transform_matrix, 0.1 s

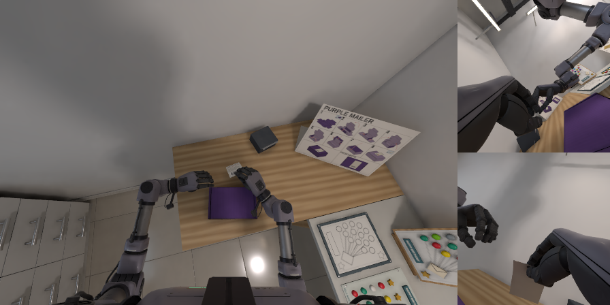R 383 -41 148, 57 64 -52, 53 20 82, 0, tips 15 39 124, 21 50 125, 5 51 125, -11 50 121, -28 48 109. L 330 87 158, 13 -76 -63, -11 62 -78, 8, tips 15 -35 124, 21 -58 126, 5 -59 126, -12 -58 121, -31 -60 110. Base. Head 0 69. Camera 216 0 856, 36 0 -93, 0 -100 0
right matrix: -0.631 0.531 0.566 0.383 0.743 0.202 0.638 -0.041 0.224 0.823 -0.522 0.148; gripper: 0.000; thumb: 0.015 0.039 0.124; index: 0.021 0.050 0.125; middle: 0.005 0.051 0.125; ring: -0.011 0.050 0.121; little: -0.028 0.048 0.109
left matrix: -0.985 -0.109 0.134 0.330 -0.173 0.622 -0.763 0.087 -0.001 -0.775 -0.632 0.158; gripper: 0.008; thumb: 0.015 -0.035 0.124; index: 0.021 -0.058 0.126; middle: 0.005 -0.059 0.126; ring: -0.012 -0.058 0.121; little: -0.031 -0.060 0.110
base: 0.000 0.000 0.000
head: 0.001 1.200

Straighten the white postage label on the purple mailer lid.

right matrix: -0.629 0.535 0.564 0.378 0.743 0.200 0.638 -0.033 0.228 0.821 -0.524 0.148; thumb: 0.016 0.048 0.121; index: 0.020 0.045 0.123; middle: 0.005 0.047 0.124; little: -0.028 0.049 0.110
left matrix: -0.985 -0.109 0.135 0.330 -0.174 0.622 -0.764 0.087 -0.001 -0.776 -0.631 0.158; gripper: 0.009; thumb: 0.015 -0.035 0.125; index: 0.021 -0.059 0.126; middle: 0.005 -0.058 0.125; ring: -0.012 -0.058 0.122; little: -0.030 -0.060 0.110
head: -0.001 1.200
